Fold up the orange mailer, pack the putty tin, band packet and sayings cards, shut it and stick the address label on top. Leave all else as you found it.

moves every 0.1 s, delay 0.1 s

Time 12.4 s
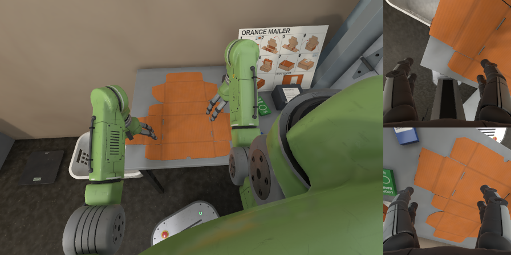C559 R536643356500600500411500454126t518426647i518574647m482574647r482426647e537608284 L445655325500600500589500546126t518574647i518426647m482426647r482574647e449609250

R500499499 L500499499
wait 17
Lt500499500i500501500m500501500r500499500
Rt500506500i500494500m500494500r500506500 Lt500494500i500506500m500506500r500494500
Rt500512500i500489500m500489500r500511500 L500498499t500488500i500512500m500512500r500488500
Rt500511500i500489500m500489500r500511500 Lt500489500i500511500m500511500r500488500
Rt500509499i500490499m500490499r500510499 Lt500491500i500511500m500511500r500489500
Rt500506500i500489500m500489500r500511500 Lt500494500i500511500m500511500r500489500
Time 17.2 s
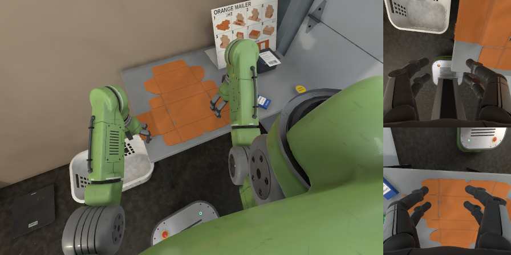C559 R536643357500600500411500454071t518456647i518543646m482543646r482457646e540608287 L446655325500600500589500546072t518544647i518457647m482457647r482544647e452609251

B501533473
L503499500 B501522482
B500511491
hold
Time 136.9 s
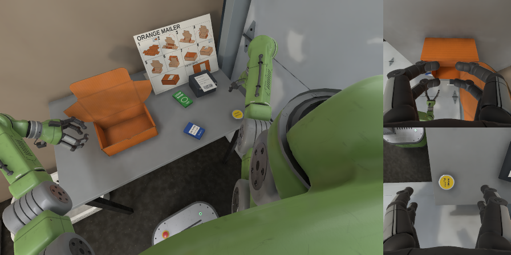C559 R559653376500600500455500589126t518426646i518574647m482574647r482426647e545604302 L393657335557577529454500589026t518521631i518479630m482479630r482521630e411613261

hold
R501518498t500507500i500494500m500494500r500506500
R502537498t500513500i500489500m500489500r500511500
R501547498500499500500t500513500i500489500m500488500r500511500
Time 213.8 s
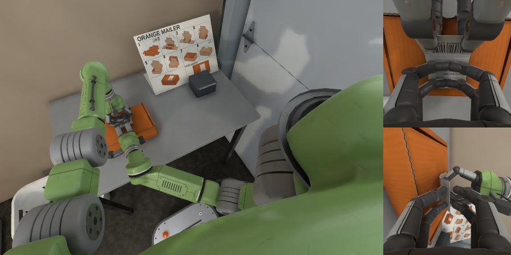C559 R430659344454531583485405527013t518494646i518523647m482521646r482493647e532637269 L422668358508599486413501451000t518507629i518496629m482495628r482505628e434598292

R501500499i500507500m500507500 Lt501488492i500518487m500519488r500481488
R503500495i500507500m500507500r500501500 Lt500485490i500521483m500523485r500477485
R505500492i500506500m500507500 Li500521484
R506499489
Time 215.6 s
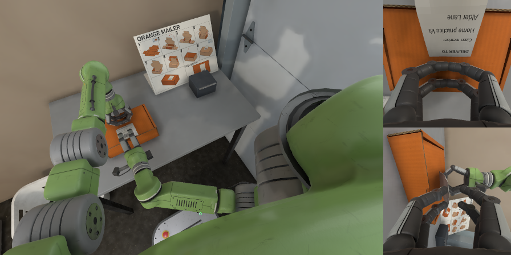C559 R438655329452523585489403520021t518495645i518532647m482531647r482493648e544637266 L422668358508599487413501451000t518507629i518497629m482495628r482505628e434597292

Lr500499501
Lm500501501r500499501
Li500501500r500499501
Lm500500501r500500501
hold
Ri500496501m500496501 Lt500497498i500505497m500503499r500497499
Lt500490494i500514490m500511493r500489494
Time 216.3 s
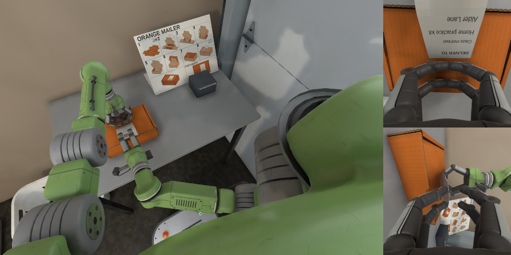C559 R438655329452523585489403520021t518495645i518532647m482531647r482493648e544637266 L422669358508599486413501451000t519509630i518495630m482494627r482506627e434598292

Ri500496501m500496501 Lt500489492i500516488m500513491r500486491
Ri500495501m500495501 Lt499494496i500509494m500508496r500492496
Ri500494501m500495501 Lt499499499i500503498m500502501r500498501
Ri500494500m500494500 Lt500502501i500499501m500498503r500502503
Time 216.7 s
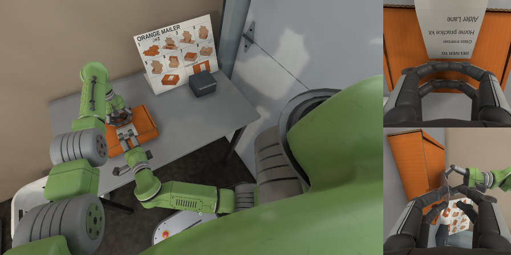C559 R438655329452523585489403520016t518495645i518527648m482526648r482493648e544637266 L422669358508599486413501451000t518507629i518497628m482494626r482506626e434598292

Ri500493499m500493499
Ri500492499m500493499 Lt500501500i500499500
Ri500493499m500493499 Lr500502503
Ri500493499m500493499 Lt500494496i500508494m500505498r500495498
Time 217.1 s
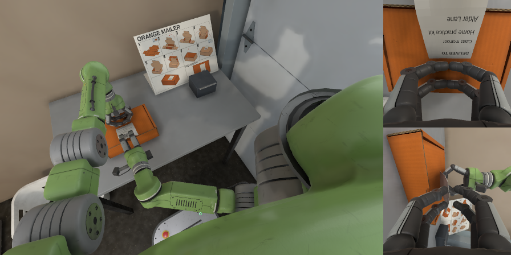C559 R438655329452523585489403520007t518495645i518519648m482518647r482493648e544637266 L422669358508599486413501451000t518510630i518495629m482494626r482506626e434598292

Ri500493499m500493499 Lt500488492i500517487m500513491r500487491
Ri500493499m500493499 Lt500486490i500519484m500516487r500484487
Ri500493499m500493499 Lt500491494i500514490m500512493r500488493
Ri500494499 L501502496t500496497i500508494m500507497r500493498
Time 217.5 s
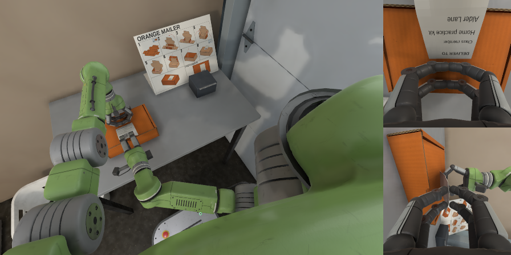C559 R438655329452523585489403520000t518495645i518511647m482510646r482493648e544637266 L422669358509599486413501451000t518507628i518496628m482494625r482506624e434598292

Ri500494498 L501496496t500501500i500502499m500501502r500499502
Ri500492497m500497499 L501489497t500504502i500497502m500497504r500503504
Ri500491496m500496498 L501483498t500503501i500497501e500496499
Ri500491496 L500478500501500501500m500498501e500496501
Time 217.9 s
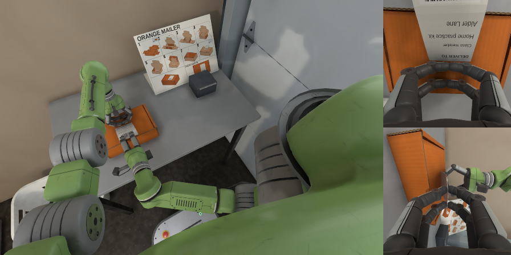C560 R438655329452523585489403520000t518494646i518508646m482507646r482492648e545637265 L423666357509598485413500451000t518510629i518495629m482492628r482507628e434597291

Ri500491496m500496497 L498475502502501501500t500500501i500497502m500496502r500504502
R500497499501500500500 L498472504502501501500i500498502m500498502r500502502
R499494500501501500500i500492496 L498472504502500501500t500498501i500500501
R498489501502501501500 L498471503502500501500t500497501m500501501r500499501
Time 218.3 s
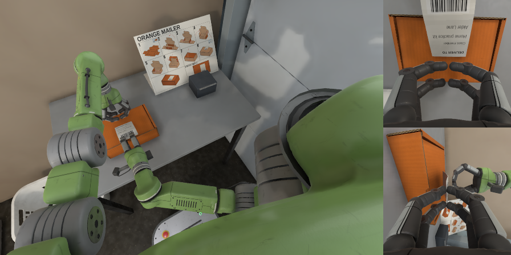C559 R438655329453522585489402519000t518493646i518506646m482505644r482491648e544637266 L422657359507599487412500452002t518511630i518492630m482489631r482510630e434594291

R498487502503501502500 L498471502502500502500i500502500m500503500r500498500
R499486502503500502500 L499477500502500501500t500497500m500503500r500497500
R499485501504500502500 L500488499t500497500i500498501m500504500r500497500
R499488501 L500497498500500500500t500499498i500502498m500502498r500498498
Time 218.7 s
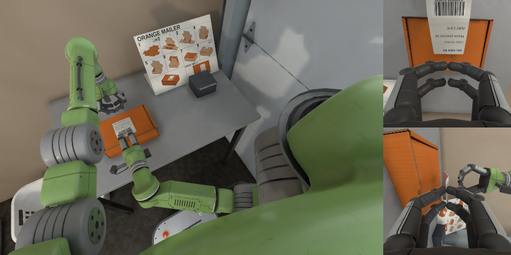C560 R437650330453519586491402517000t518492646i518505645m482505644r482491648e543637265 L421647360506599490412500452000t518508631i518493631m482491631r482509631e435590290

Lt500493494i500513492m500511492r500489492
R500498500 Lt500487490i500521485m500519485r500481486
Lt500487491i500521485m500519486r500481486
L501499499t500492494i500514490m500513491r500488492
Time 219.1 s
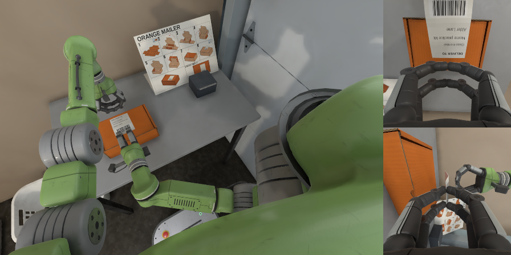C559 R437647330453516587492401514000t518492646i518505645m482505644r482491648e543637265 L421646360506599490412500452000t518506629i518495629m482495628r482505628e435590290

Lt500496497i500508495m500507496r500494496
Lt500501500i500501499m500501500r500500501
Lt500502500i500499500m500498500r500502501
hold
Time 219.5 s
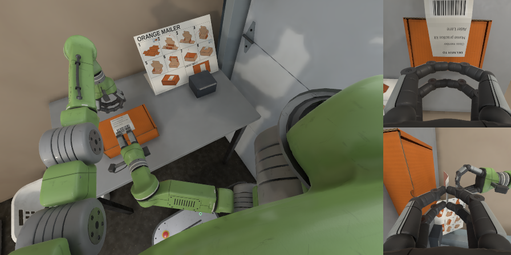C559 R437647330453516587492401514000t518492646i518505645m482505644r482491648e543637266 L421646360506599490412500452000t518507629i518495629m482494629r482507629e435590290

R501499498
Lt500497498i500504497m500504497r500496497
Lt500491494i500513491m500513492r500487491
Lt500486490i500520484m500520485r500480485
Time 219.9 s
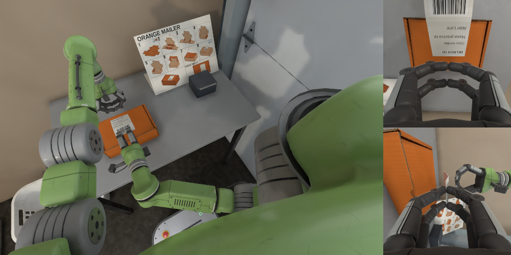C559 R437647330453516587492401514000t518492646i518505645m482505644r482491648e543637265 L421646360506599490412500452000t518507629i518495629m482494628r482507628e435590290

Lt500500502i500498503m500499503r500501503
R499500501 Lt500505502i500496502m500496503r500503502
R496502507499501500500 Lt500504501i500497501m500497501r500503501
R492505513498502499500 Li500499499m500499499r500501499
R490506517496502498500 Lt500494496i500509494m500509494r500491494
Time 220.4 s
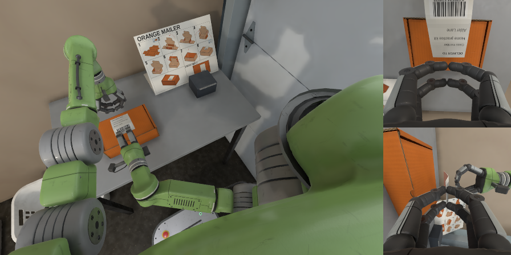C559 R437648331453516587492401515000t518492646i518505645m482505644r482491648e542637266 L421646360506599490412500452001t518510630i518493630m482492630r482508630e435590290

R490507516496501498500 Lt500487492i500518487m500517488r500482488
R492508513496501498500 Lt501486490i500520485m500520485r500480485
R495510510495501497500 Lt501491494i500514490m500514490r500485490
R497510506495500497500 Lt500496497i500508495m500508495r500492495
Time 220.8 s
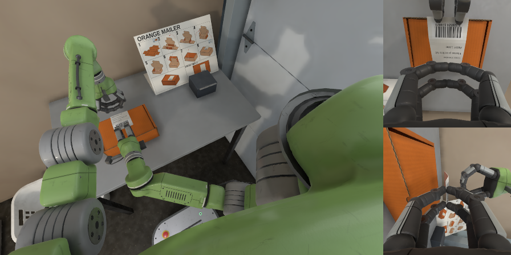C560 R433652339456523587490403521000t518492646i518505645m482505644r482491648e535637267 L421646360506599490412500452000t519506627i518496627m482495627r482505627e435590290

R498510504495500497500 L501500498t499500500i500502499m500502499r500498499
R499510501495500497500 L502504496501500501500t500504502i500497502m500497502r500503502
R500509499494500497500 L503508494502500501500
R502508497494500497500 L504510492503500502500t500502501r500502501
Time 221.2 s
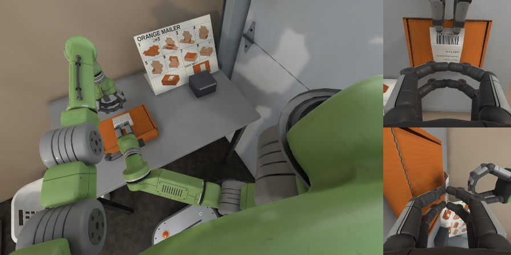C560 R432656340457530585486405527000t518492646i518505645m482505644r482491648e533637267 L421647359505599491412500452000t518509628i518495628m482494628r482507628e435591290

R503506496493500497500 L505510492503500502500t500494497i500508495m500508495r500492495
R502506498490500495500 L505510492503500502500t500488492i500517488m500517488r500483488
R500506500488500494500 L504509493503500501500t500486490i500519485m500520485r500480485
R499503501491500495500 L503506495t500491494i500513490m500513491r500486491
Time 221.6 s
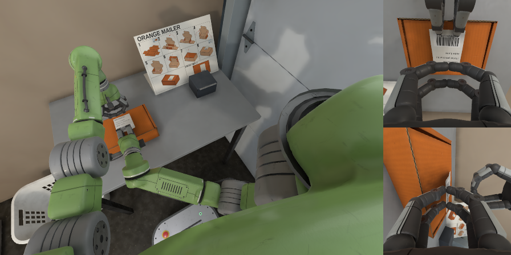C559 R432660340459544580480410539000t518492646i518505645m482505644r482491648e531635268 L423652356502600496412500452000t519507627i518496627m482495627r482505627e437599283

Lt500496497i500507495m500508495r500492495
R500500499 Lt500501500i500501499m500502499r500498499
R500500499499500500500 Lt500504502i500496502m500497502r500503502
Lm500496502
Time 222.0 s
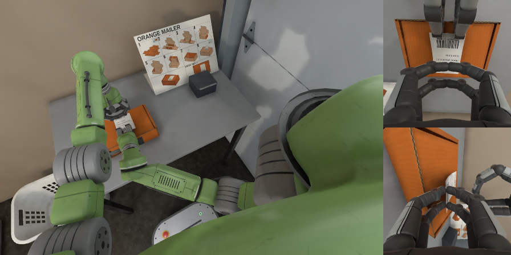C560 R432661340461550578477413544000t518492646i518505645m482505644r482491648e530634269 L423653356502600496412500452000t519508628i518496627m482494627r482506628e438600283

R501499499 Lr500502501
L500501498t500494497i500508495m500508495r500492495
L497508498501500501500t500487492i500517488m500517488r500483488
L493517497t500485490i500520485m500520485r500480485
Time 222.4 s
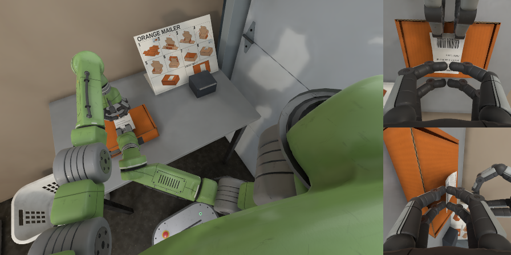C559 R432661340461550577477414545000t518492646i518505645m482505644r482491648e530634269 L423653356502600496412500452000t519509629i518494628m482492628r482507628e438600283

L491522497501500501500t500491495i500514491m500514491r500486491
L491521497502500501500t500496498i500508496m500508496r500493496
L492521497t500501500i500502499m500502499r500499499
L493520497502500501500t500504502i500497502m500497502r500504502
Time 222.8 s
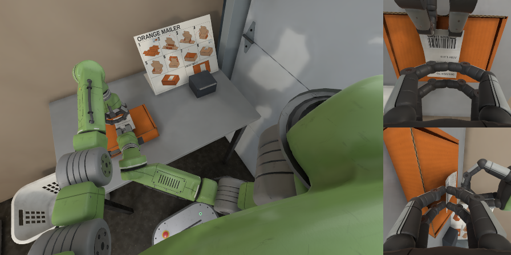C559 R432661340461550577477414545000t518492646i518505645m482505644r482491648e530634269 L420661355501600498412500452000t519506628i518496628m482494627r482505627e437605281

L496516498
L499512499
L500510499t500494496i500508495m500508495r500492495
L501509499t500488492i500517488m500517488r500483488
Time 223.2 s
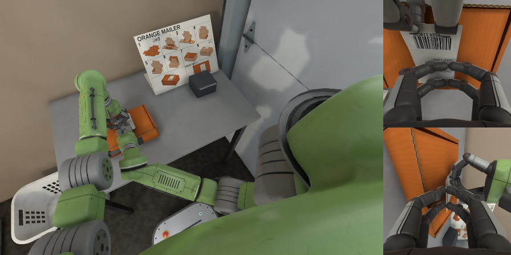C559 R432661340461550577477414545000t518492647i518505645m482505644r482491649e530634269 L418669355500600499412500452001t519510629i518493629m482492629r482509629e436608280

L501507499t500487492i500518487m500518487r500482487
L501504499t500487493i500518487m500519487r500481487
L502496499i500519487m500518488r500481488
L504489500
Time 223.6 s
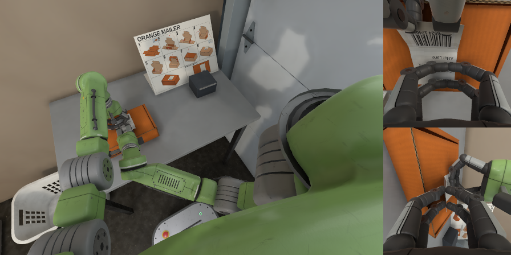C559 R432661340461550577477413545000t518491647i518504645m482505644r482490649e530634269 L418670355500600500412500452000t519506627i518496627m482495627r482506627e436609281

L511487504t499487492m500519487
L518490508i500520485r500481486
Re499499500 L522496510t500487491r500480486e508497510
L521501510i500521485m500520486
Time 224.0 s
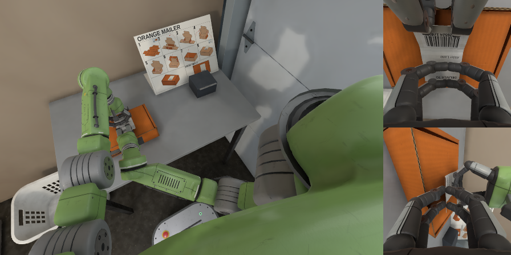C559 R432661340461550577477414545000t518492647i518504645m482505644r482490649e530634269 L423666357500600500412500452000t518506628i518496628m482495628r482505628e439607282

Ri500503502m500501502 L513506507t500487491
Ri500505502r500501499 L505509503
Ri500506503r500501500 L501510500t500488492i500518486m500518487r500482487
Rm500501501 L500510498t500492495i500513491m500512492r500487492
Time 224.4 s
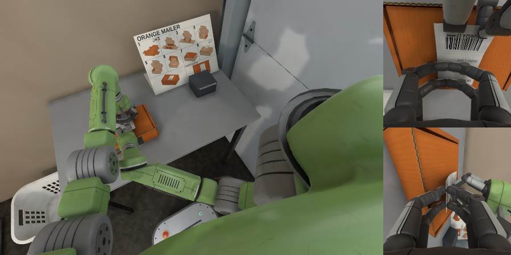C560 R432660340461550577477414545000t518494646i518508646m482506646r482491648e530634268 L427669360500600499412500452000t518506629i518496629m482495628r482505628e440607284

Ri500500499r500502499 L500507498
Ri500497498r500502499 L500505497t500487491i500520485m500520486r500480485
L499497497
L497490495
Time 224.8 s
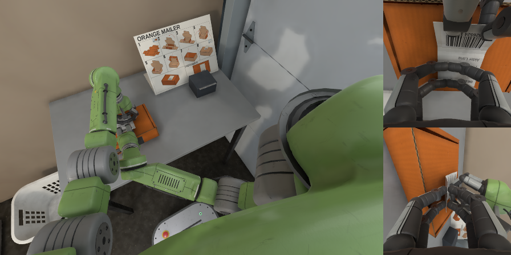C559 R432661340461550577477413545000t518494646i518509646m482507646r482491649e530634269 L427669361500600500412500452000t518506628i518496628m482495628r482505628e440607285

L491489492t500487491i500521484m500520485
L487495489t500486491r500479485
L490504491
L495508497
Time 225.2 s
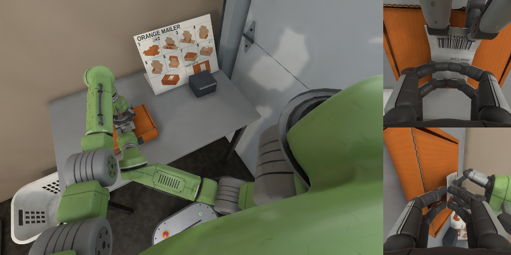C559 R432660340461550577477413545000t518494646i518508646m482507646r482492648e530634269 L423667357500600500412500452000t518506629i518496629m482495628r482505629e438608281

L499511499i500522484m500521485
L500511500
hold
L501509498
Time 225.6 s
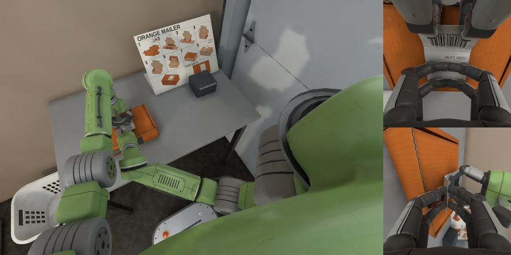C559 R432661340461550577477414545000t518493646i518508646m482507647r482491649e530634269 L422669358500600500412500452000t518505629i518496629m482495628r482505629e438608282

hold
hold
Rt500499500i500504499m500504499r500499500
Rt500499500r500499500
